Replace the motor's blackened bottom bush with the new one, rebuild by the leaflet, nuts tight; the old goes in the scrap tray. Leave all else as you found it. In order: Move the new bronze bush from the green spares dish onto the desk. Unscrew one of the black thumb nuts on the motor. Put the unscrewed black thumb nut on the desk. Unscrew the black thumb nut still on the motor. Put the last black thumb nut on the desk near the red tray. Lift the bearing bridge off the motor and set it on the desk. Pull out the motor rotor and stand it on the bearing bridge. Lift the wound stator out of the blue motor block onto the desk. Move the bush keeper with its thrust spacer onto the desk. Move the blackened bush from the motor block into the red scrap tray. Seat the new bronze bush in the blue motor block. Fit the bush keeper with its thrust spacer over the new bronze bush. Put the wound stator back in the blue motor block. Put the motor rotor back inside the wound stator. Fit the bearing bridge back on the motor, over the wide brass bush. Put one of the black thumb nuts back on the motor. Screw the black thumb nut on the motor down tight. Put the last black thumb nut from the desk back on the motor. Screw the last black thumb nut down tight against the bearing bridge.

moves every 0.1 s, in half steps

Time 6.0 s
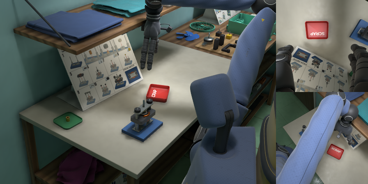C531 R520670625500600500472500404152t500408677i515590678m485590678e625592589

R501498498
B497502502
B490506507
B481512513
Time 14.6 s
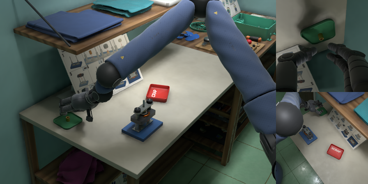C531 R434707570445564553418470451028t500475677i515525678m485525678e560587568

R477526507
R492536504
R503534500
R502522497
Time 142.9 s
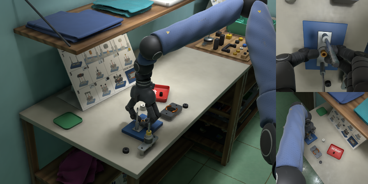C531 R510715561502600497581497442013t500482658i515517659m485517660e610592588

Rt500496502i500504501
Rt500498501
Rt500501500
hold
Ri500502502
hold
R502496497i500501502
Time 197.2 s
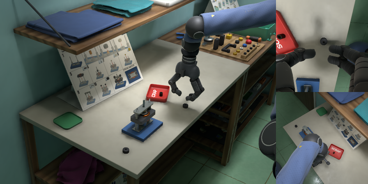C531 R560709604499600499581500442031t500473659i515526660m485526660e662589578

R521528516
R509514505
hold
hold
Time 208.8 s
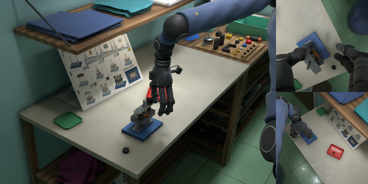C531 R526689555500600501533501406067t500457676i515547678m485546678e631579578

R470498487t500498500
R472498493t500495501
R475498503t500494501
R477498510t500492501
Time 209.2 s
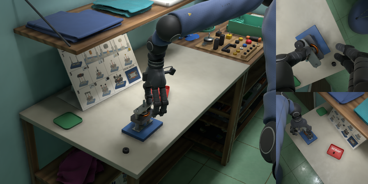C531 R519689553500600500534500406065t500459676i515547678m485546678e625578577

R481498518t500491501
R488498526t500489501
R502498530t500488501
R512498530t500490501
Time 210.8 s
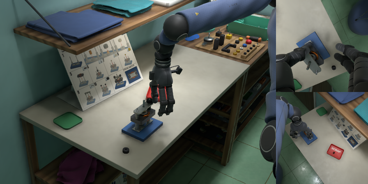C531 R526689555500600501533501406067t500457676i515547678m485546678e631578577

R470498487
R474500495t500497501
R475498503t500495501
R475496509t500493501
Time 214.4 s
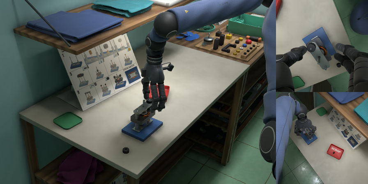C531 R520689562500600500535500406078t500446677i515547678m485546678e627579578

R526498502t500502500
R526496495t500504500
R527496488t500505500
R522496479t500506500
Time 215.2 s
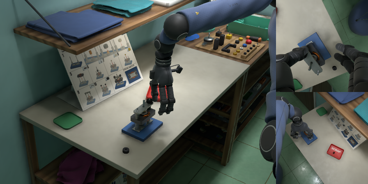C531 R527689556500600501533501406072t500452677i515547678m485546678e632579577

R472500478
R468500483
R470500487t500497500
R469496501t500496500
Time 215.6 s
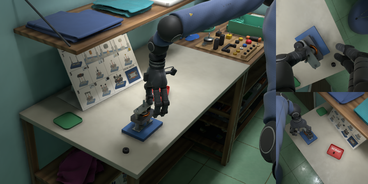C531 R520689552500600501534500406067t500457677i515547678m485546678e625578577

R469496517t500496500
R480496532t500496500
R495498542t500496500
R514496541
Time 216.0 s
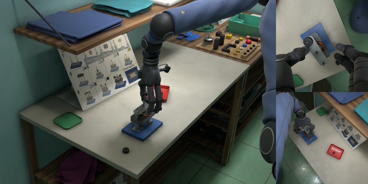C531 R516689559500600500535500406071t500453676i515547678m485546678e622578577

R527496534
R518496529
R499496527
R490498525t500501500
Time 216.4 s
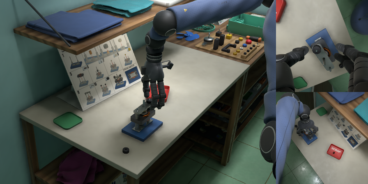C531 R518689566500600500535500406073t500451676i515547678m485546678e626579578

R492498519
R499496512
hold
hold
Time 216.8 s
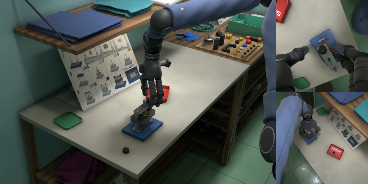C531 R517689569500600500535500406072t500452676i515547678m485546678e625579578

Rt500504494i500495494m500496494
Rt500509489i500488482m500488482
Rt500512483i500488483m500489483
Rt500511487i500490489m500490489
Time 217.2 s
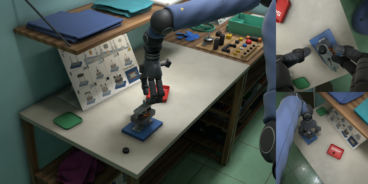C531 R517689569500600500535500406051t500461666i515535663m485535663e625579578

Rt500507493i500490497m500490497
Ri500495499m500493499
Rt500502500i500495500m500495500
Rt500505500i500495500m500495500
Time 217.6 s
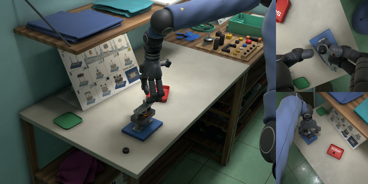C531 R517689569500600500535500406036t500468658i515527660m485526660e625579578

Rt500507500
Rt500503499i500500499m500499499
Rt500507498i500497498m500496498
Rt500499500i500499500m500499500
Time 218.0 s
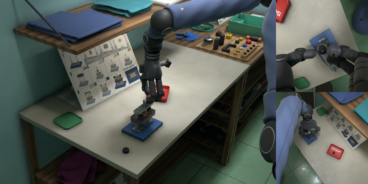C531 R517689569500600500535500406026t500475657i515524659m485523659e625579578

Rt500504499i500495499m500495499
Rt500500501i500500501m500501501
R502496497500494500500t500504499i500498499m500497499
R502496497500460500500t500499501i500502501m500502501
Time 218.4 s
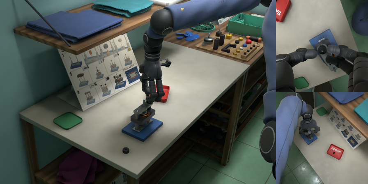C531 R517689569500600500540500408020t500478657i515521659m485520659e625579578

R501498498502424501500t500499501m500502501
R501498498502406501500e498478480
R501496498500404500500
R502494497500430500500
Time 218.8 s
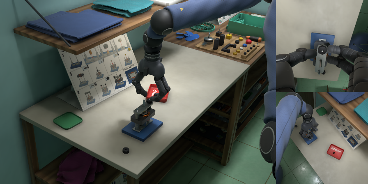C531 R517689569500600500588500452023t500476658i515522660m485522660e625574574

R502498497500470500500
R501498498
hold
R501496498502500501500
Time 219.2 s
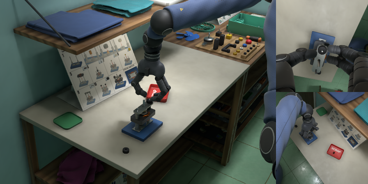C531 R517689569500600500591500458023t500476658i515522660m485522660e625573573

R502496497502470501500
R502496497500430500500
R501496498500408500500
R501496498500402500500
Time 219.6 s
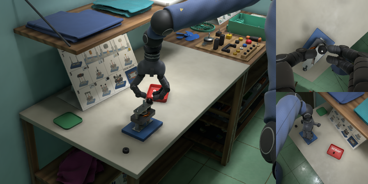C531 R517689569500600500600500509023t500476658i515522660m485522660e624570570

R501500498502424501500
R502508497502464501500e499512512
R502514497e499530530
R501516498e497536536
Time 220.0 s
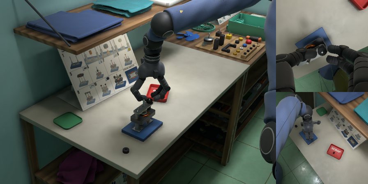C531 R517692569500600500594500534023t500476658i515522660m485522660e624571571

R501512498500500500500e498530529
R501510496e496518518
R501504496
hold
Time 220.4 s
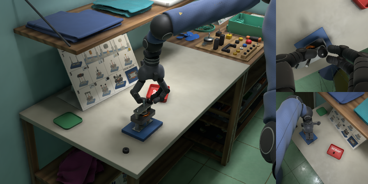C531 R517694569500600501594500535023t500476658i515522660m485522660e623574574

hold
Rt500505500i500496500m500496500
Rm500495500
Rt500501500i500496500
Rt500502498i500499499m500499499
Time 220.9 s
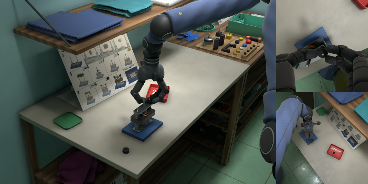C531 R517694569500600500594500535016t500480658i515518659m485518659e623574574

Rt500508495i500496497m500496496
Rt500513493i500492496m500492495
Ri500492496
Rt500513494i500491496m500490496
hold
Rt500512494
Rt500511495m500491496
R504498498499506502500t500511494i500491496m500490495
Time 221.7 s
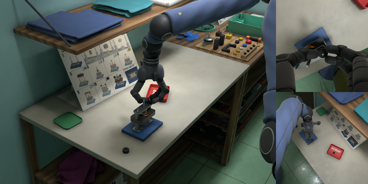C531 R517694569500600500594500534015t500481658i515518659m485518660e623574574

R503498500499542502500t500513493i500490495m500489494
R503498500499580502500
R503498500500596500500i500490495
R504496498500600500500
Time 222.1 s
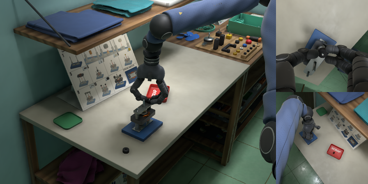C531 R517694569500600500597500478015t500481658i515518659m485518659e624578577

R504496498500600500500
R504496498499596502500
R504496498499596502500
R504496498500596500500e501524518
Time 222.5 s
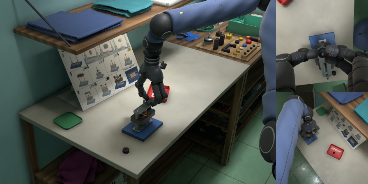C531 R517694569500600500558500418015t500481658i515518659m485518660e625584582

R504496498500578500500
R502496497500540500500
hold
hold
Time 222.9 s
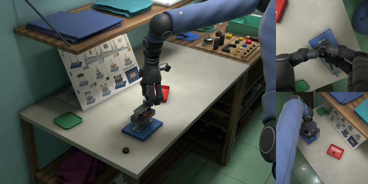C531 R517694569500600500534500406015t500481658i515518659m485518660e624586583

R501496498500500500500
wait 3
Rt500512494m500489495
Rt500505498i500496498m500495498
Rt500499500i500501500m500501500
Rt500498500i500502500m500502500
Rt500498500i500502500m500502500
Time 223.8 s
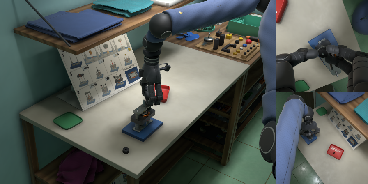C531 R517694569500600500534500406018t500479658i515520659m485520660e624586583

hold
hold
R502498497502472501500
R502498497502432501500
R501496496502410501500
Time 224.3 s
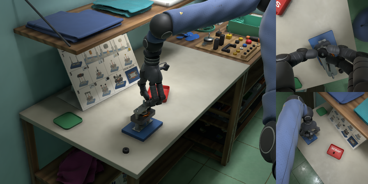C531 R517694569500600500555500417020t500478658i515520659m485520660e624584582

R501496496502406501500t500500499
R502496497502404501500
R502496497500404500500
R502496497500404500500
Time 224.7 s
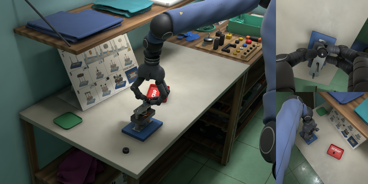C531 R517694569500600500596500473020t500478658i515520659m485520660e624580579

R501498498502404501500t500501500
R502498497502410501500t500500501i500497501m500497500e498478480
R502498497502442501500i500496501m500495500
R502496497502478501500i500496500
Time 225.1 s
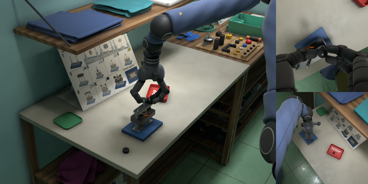C531 R517694569500600500594500533019t500477658i515519660m485518660e624575575

Rt500503499i500499499m500499499
Rt500508497i500496497m500497497
Rt500512494i500492495m500493495
Rt500512494m500492496
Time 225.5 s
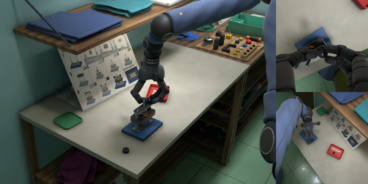C531 R517694569499600501594500535015t500480658i515518660m485518659e624575574

R503496500500500500500t500512494i500490495m500490495
Rt500512494m500489495
R503496500500518500500t500513494i500489495m500488495
R503496500500558500500t500514493i500488494m500488494
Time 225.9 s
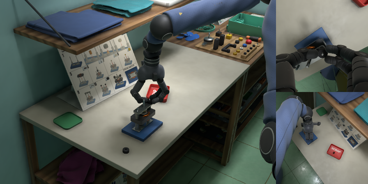C531 R517694569500600501597500525015t500480658i515517660m485517660e624575575

R503496500499588502500
R501496498499598502500i500489494
R503496500499600502500
R503496500499598502500
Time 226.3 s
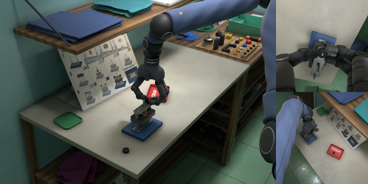C531 R517694569500600500588500453015t500480658i515517660m485517660e624580579

R503496500500596500500
R503496500500594500500
R501496498500592500500
R504496498500564500500
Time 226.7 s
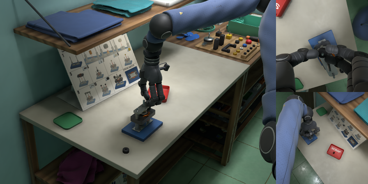C531 R517694569500600500540500408015t500480658i515517660m485518660e624585583

R502496497502526501500
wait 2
Rt500512494i500490495m500489494
Rt500505498i500496498m500495498
Rt500499500i500501500m500501500
Rt500498500i500502500m500502500
Rt500497500i500503500m500503500
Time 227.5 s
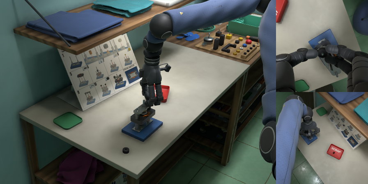C531 R517694569500600501535501406018t500478658i515518660m485518660e624586584

hold
hold
hold
R501498498500498500500
R501498498500468500500e501494496
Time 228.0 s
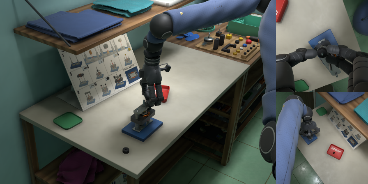C531 R517694569500600501535501406021t500477658i515520660m485520660e624586584

R501496498500430500500
R501496498500408500500t500501500i500501500m500501500
R501496498500404500500
R501496498502406501500
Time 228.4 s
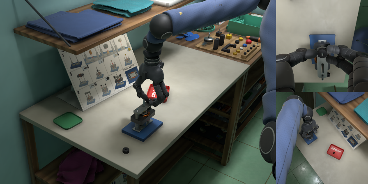C531 R517694569500600500582500443022t500477658i515521660m485521660e624582580

R502496497502404501500
R501496496502404501500
R501496496502406501500e496478482
R502498497500412500500i500495500m500495500
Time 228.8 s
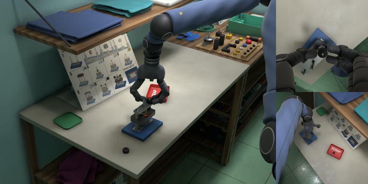C531 R517694569499600501599500511022t500477658i515521660m485521661e624577576

R504498498500444500500
R503498500500480500500i500495499m500494499
Rt500504498i500498498m500498498
Rt500509496i500496497m500496497
